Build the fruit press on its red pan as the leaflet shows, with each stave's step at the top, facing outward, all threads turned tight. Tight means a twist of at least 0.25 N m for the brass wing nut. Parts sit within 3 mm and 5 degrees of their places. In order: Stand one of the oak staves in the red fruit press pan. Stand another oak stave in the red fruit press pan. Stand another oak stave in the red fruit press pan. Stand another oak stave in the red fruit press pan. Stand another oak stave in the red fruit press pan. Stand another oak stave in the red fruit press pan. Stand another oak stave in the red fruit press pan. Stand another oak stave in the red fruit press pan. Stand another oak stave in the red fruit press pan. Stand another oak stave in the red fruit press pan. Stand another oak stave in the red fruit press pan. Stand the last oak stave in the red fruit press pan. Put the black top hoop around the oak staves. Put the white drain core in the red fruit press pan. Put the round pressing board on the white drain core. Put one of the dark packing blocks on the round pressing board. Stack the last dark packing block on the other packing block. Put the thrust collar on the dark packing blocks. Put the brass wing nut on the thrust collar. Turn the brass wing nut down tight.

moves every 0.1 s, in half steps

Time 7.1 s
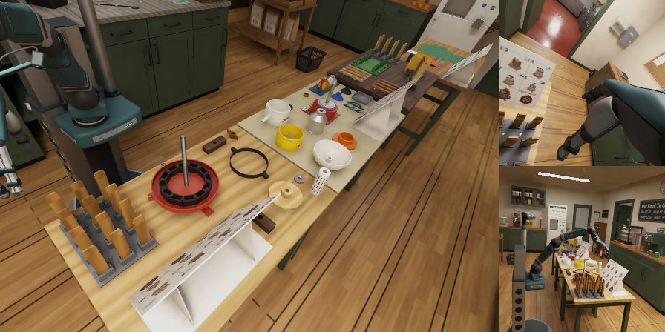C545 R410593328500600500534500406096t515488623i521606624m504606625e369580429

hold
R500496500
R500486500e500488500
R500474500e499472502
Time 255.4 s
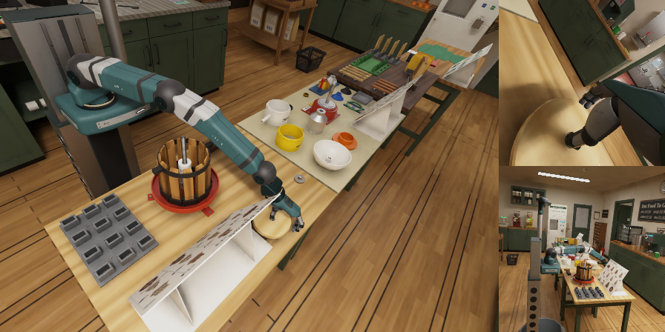C545 R558689370497600491595500469065t515506624i521586625m504587625e457603415

Rt501500500i500495500m500495500
Rt500498500i500495500m500495500
Ri500499500m500495500
Ri500501500m500495500
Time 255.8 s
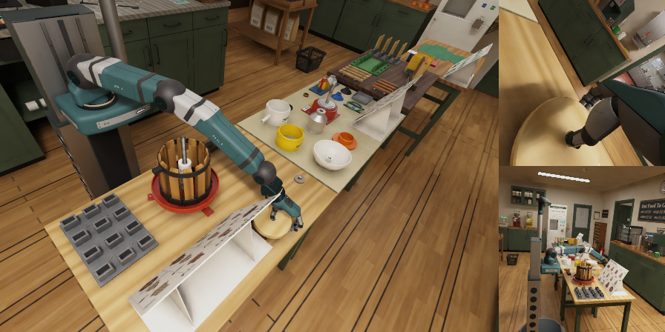C545 R558689370497600491595500468059t515507624i521581625m504580625e457603415

Rm500495500
Rt500504500i500497500m500499500
Rt500511500i500493500m500498500
Rt501517499i500489499m500497499
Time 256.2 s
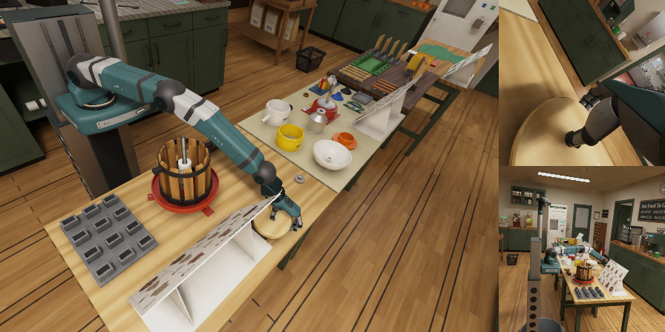C545 R558689370497600491595500468056t515509624i521580626m504578626e457603415

Rt501517499m500495499
Rt501517498i500489498m500493498
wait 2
R501488503t501517499
R503480511500498500500
R510478531500494500500
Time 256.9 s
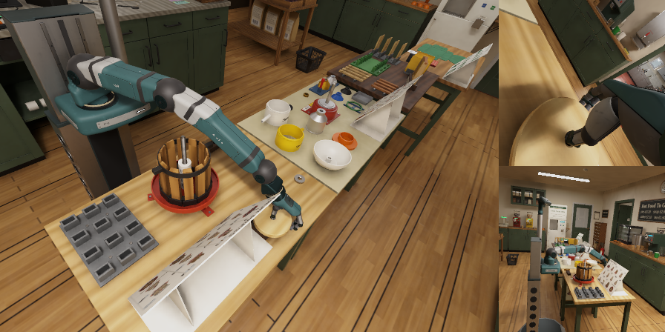C545 R558688370497600491595500469054t515509624i521579625m504577625e457601415

R513484551500492500500
R510490568502492501500
R501492579502492501500
R485496588502492501500
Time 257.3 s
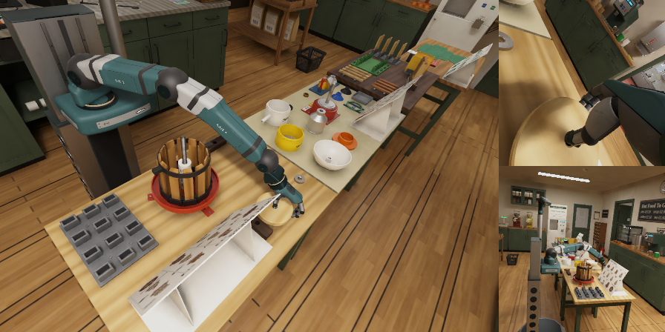C545 R560685381498600492596500473054t515509625i521579625m504577625e458595420

R468496592503492499500
R459498596504492500500
R458498598504492500500
R458500598504492500500
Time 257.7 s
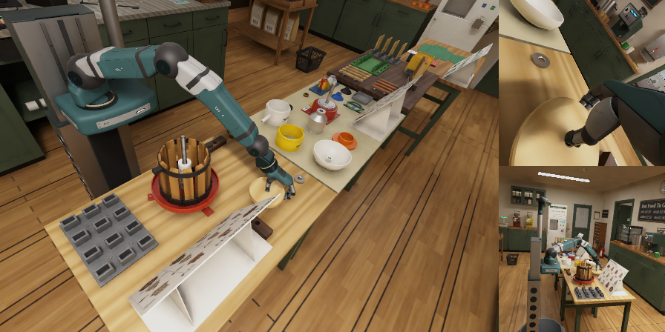C545 R553685402499600493598499480054t515509625i521579625m504577625e456580428

R458500598504492500500
R456500597505492503500
R457500597505490503500
R458500598504490500500
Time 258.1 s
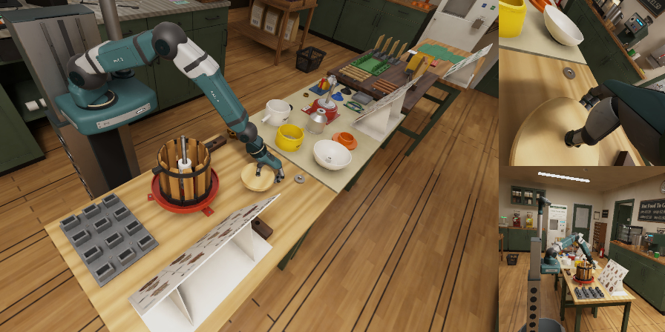C545 R544685422500600496599500486054t515509625i521579625m504577625e454571436

R460500599504490500500
R460500599503490502500
R459500596505488503500
R465498582503490502500
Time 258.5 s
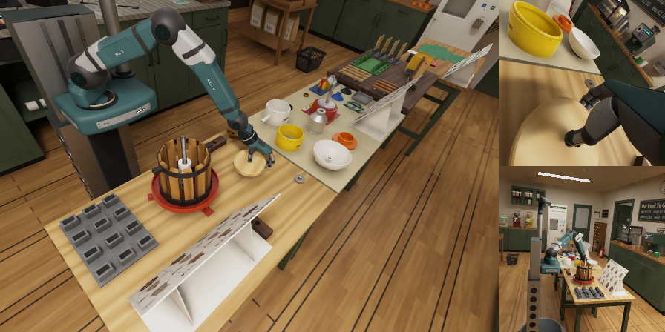C545 R536686442500600499600500493054t515509625i521579625m504577625e451565445

R474498561503492502500
R487498536
hold
hold
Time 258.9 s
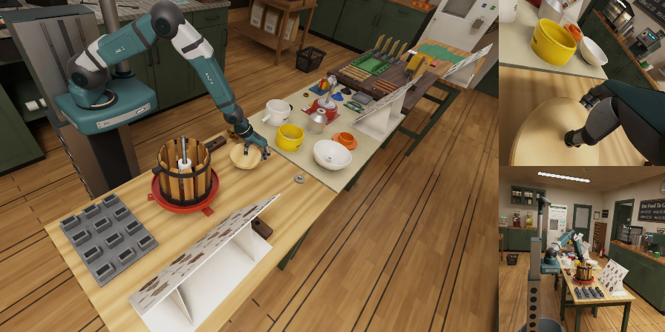C545 R533686450500600500600500497054t515509625i521579625m504577625e450563449

hold
R500506500
R500512500
R500516500
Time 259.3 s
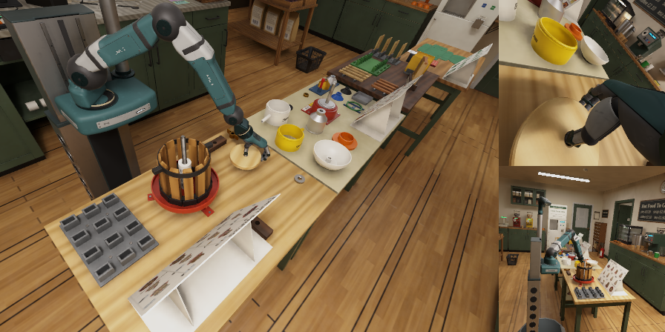C545 R533687450500600500600500497054t515509625i521579625m504577625e451564449

R500514500
R498508499
hold
hold
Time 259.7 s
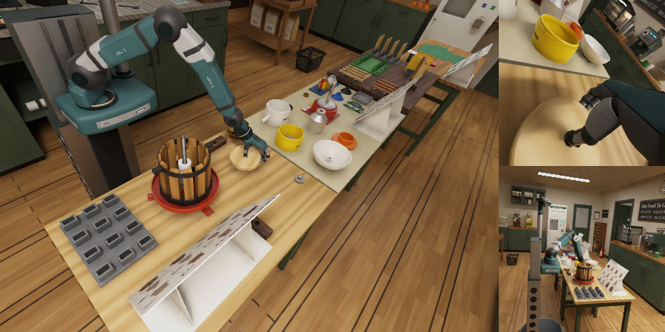C545 R533689450499600500600501497054t516509625i521579625m504577625e452565449

hold
R499502502t500509500i500495500m500497500
Rt499500500i500499500m500499500
Rt500498500i500502500m500502500
R500500500t500496500i500504500m500504500
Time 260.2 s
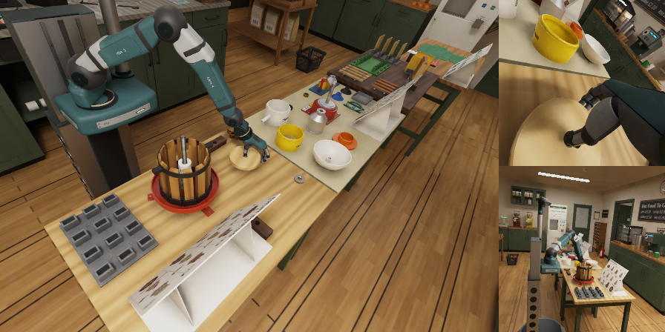C545 R533689450499600500600501497057t515507625i521580625m504578625e452565449

Rt500495500i500508500m500510500
hold
Rt499498500
Ri500501500
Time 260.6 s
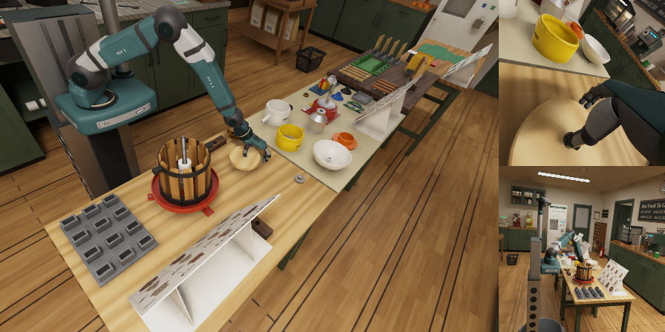C545 R533689450499600500600501497069t515504625i521588625m504588625e452565449

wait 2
R500490500t499500499
R500478500
R500470500
R498468499t500501500
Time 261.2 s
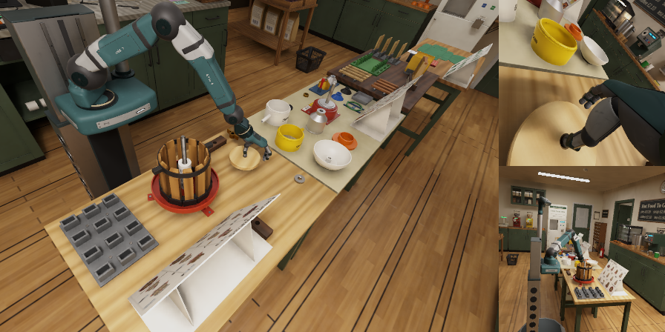C545 R533686450500600500600500497069t515504624i521588625m504588625e450563449

R500464500
R500464500
R500476500t500501500
hold
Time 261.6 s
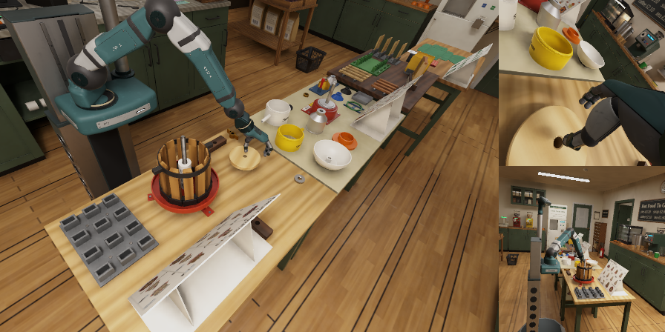C545 R533679450500600500600500497068t515505624i521588625m504588625e447559449

hold
hold
hold
Rt499496502i500487501m500490501
Rt498489500i502493502m499493503
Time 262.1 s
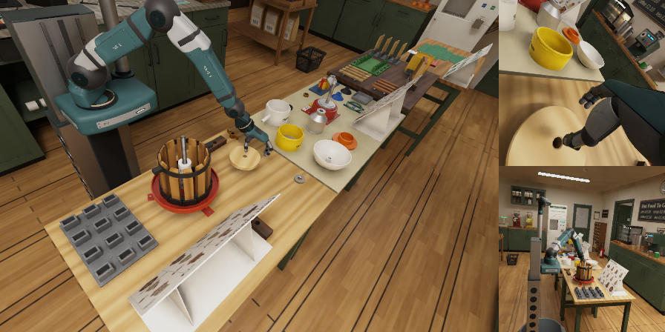C545 R533679450499600500600501497066t515504625i521585626m504586625e447559449

Rt498485498i502493502m499493503
Rt497481495i501493501m499493502
Rt498484495i500492500m500491500
Rt498487495i499491500m500490500
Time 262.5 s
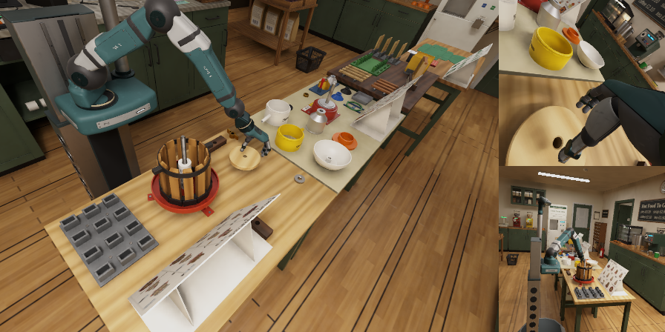C545 R533679450499600500600501497075t512487622i523576628m503577628e447559449

Rt499492497i499491500m501490499
Ri499491500m501490499
Ri499490499m501489498
Ri499489498m500490498
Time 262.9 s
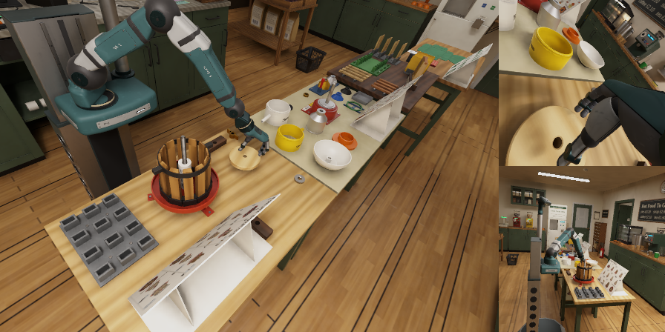C545 R533679450499600500600501497070t511478619i522563627m504562627e447559449

hold
Ri500496499
hold
R507500499500500509500
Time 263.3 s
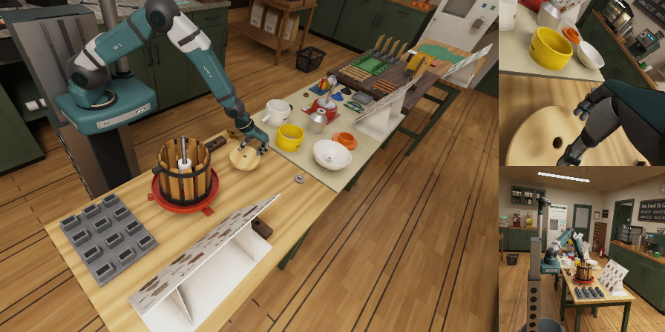C545 R533679450499600500600501497064t511477618i521556626m504556626e447559449

R518500501501500523500
R530500501502500538500
R536498502501500547500
R538500501501498551500
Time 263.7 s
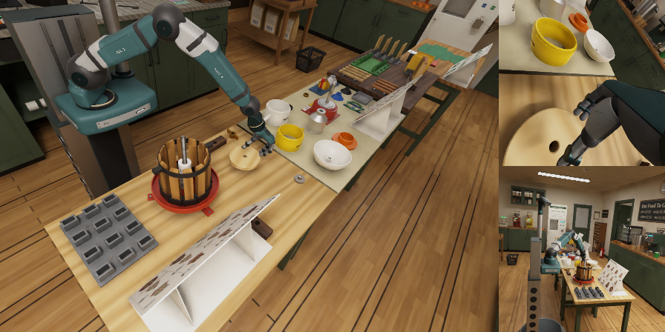C545 R537679450476597501597524497064t511476618i521556626m504556625e452566449

R537502503501498551500
R529516502501500542500
R520532502501500531500
R509544500501500519500
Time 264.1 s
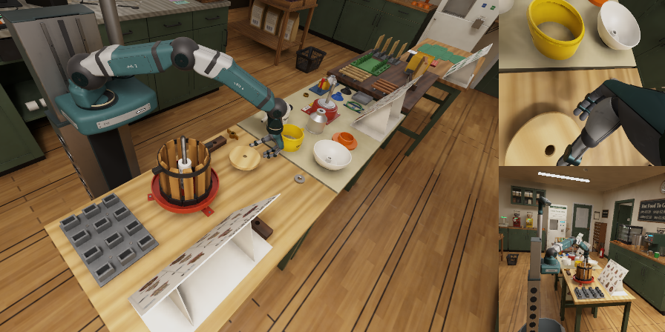C545 R542682451448586501586552498064t511476618i521556626m504556625e462588449

R503550499
R498550499501500503500
R496548500501500503500
R490532501501500507500
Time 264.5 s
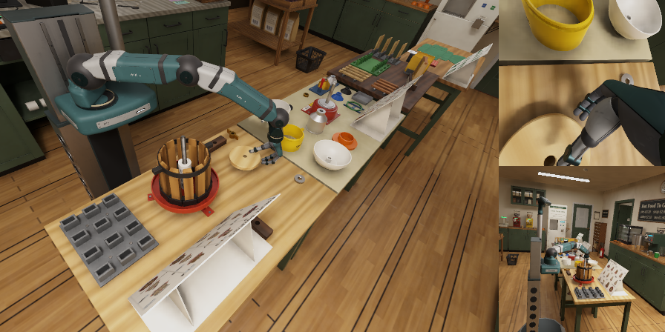C545 R542692451444583501583556498064t511476618i521556626m504556625e465599449

R481516501500500512500
R475502500501500514500
R470500499501500514500
R472500500501500514500
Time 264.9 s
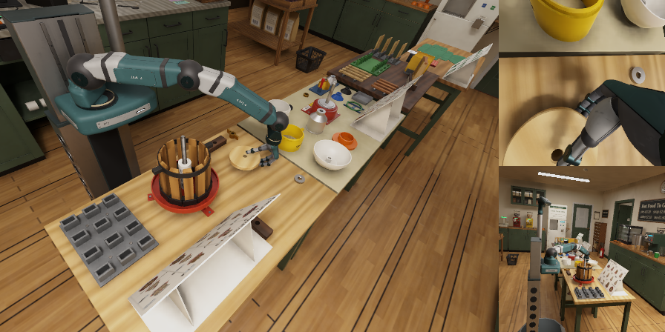C545 R537694451437577502577563498064t511476618i521556626m504556625e465602449

R475500500499500513500
R484500500500500509500
hold
Ri500499499
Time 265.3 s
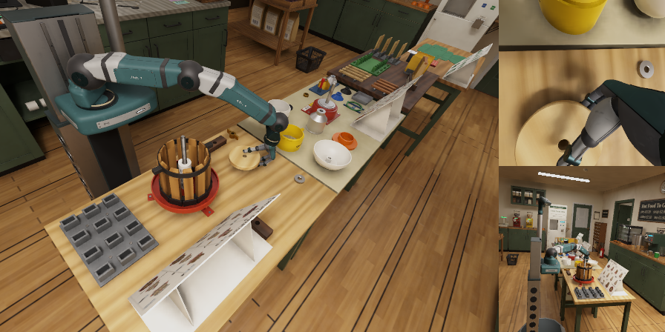C545 R533694451432573502573568498065t511476618i521556626m504556625e465602449

R500500500
Ri499499499
hold
R500498500500500500500i499500500
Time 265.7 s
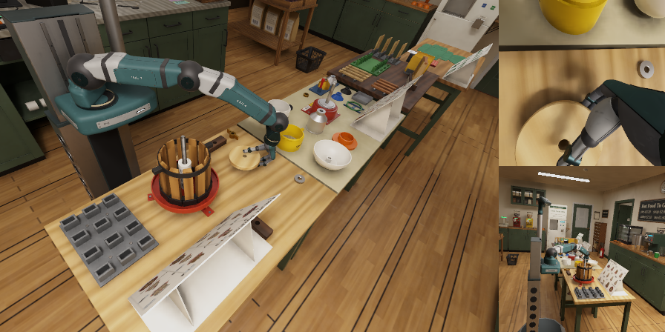C545 R533694451432573502573568498064t511476618i520555625m504556625e465603449

R496486500i500501501
R493472501i501501501
R488464500i502500501
R484464500i502499501
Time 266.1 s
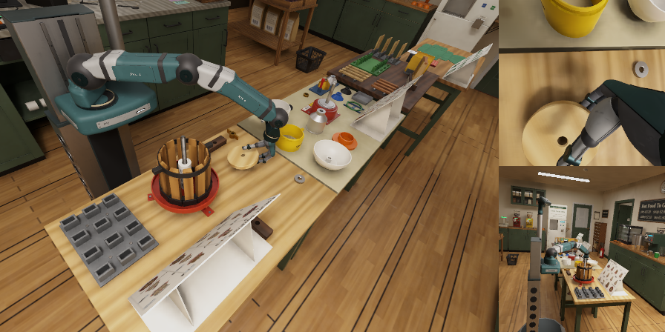C545 R532688451432573502573568498065t511476618i522556626m504556625e464597449

R478466499i501499500
R475468500i499499499
R475468500i499500499
R477468501i499500499
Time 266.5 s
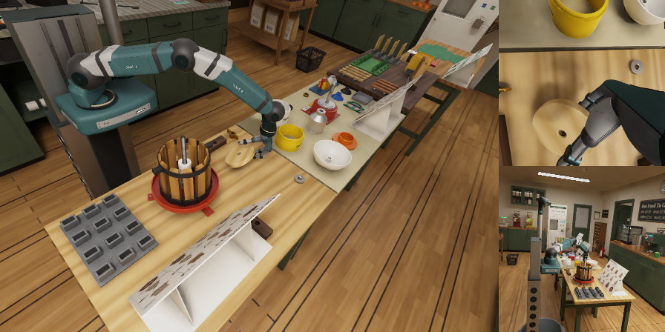C545 R527682451432573502573568498065t511476618i522557626m504556626e462586449

R477468501i499498499
R477472501i498497499
R486484501i499496499
R496494500
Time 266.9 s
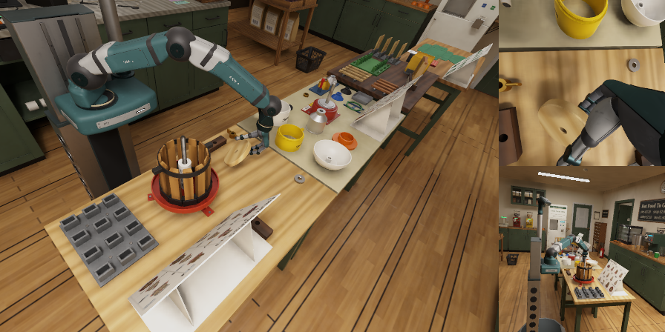C545 R523677451432573502573568498064t511476618i520555625m504556626e459578449

hold
Ri501498499
Ri502500500
Ri503502500
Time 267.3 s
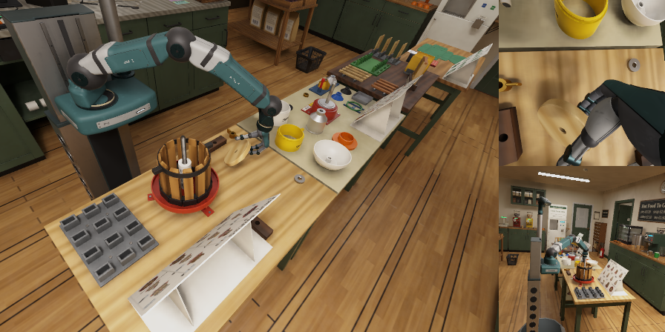C545 R523677451432573502573568498064t511476618i522554625m504556626e459578449

Ri502503501
Ri501503501
Ri498501501
Ri497498500
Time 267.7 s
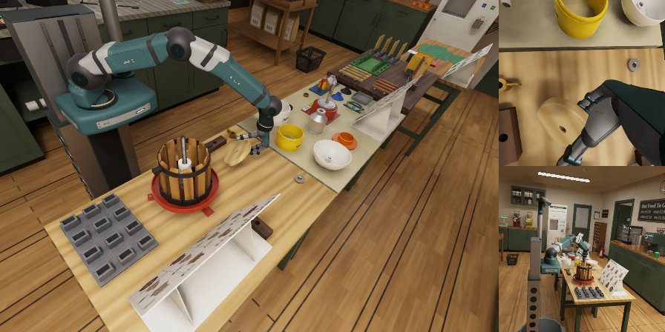C545 R523677451432573502573568498066t511476618i522558626m504556626e459578449

Rt500504502i497495499m500501500
Rt502514506i498500499m500499500
Rt503516505i500505500
Rt504523506
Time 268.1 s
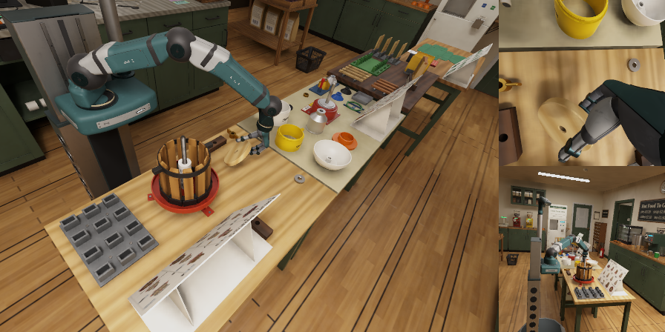C545 R523677451432573502573568498053t513490623i520560626m504556626e459578449

Rt503527505i501497500m500501500
Rt502524503m500499498
Rt503525501m501498498
Rt503519499i500496498
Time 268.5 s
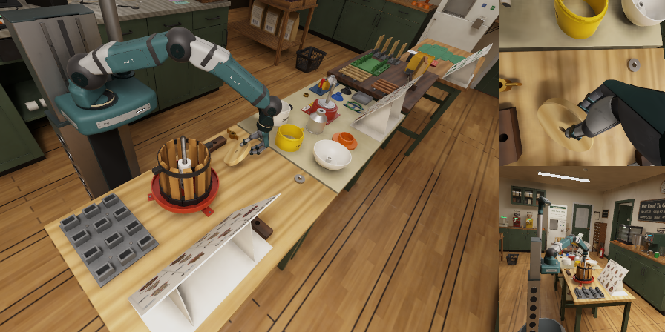C545 R523677451432573502573568498021t516521627i521557626m504555624e459578449

Rt502516498i500495498m500500501
Rt502512498i500496498
Rt501514497i500494498m499500501
Rt500516496i500493497
